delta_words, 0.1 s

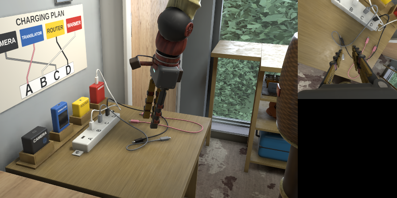R 15 384 772, -17 97 16, -19 -19 96, 35. Base. Camera 457, 0 39 92, 100 -1 0

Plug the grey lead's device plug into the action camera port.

R right 16 down 15 near 5 tipnear 2 cw 1 tipright 9 B500500500
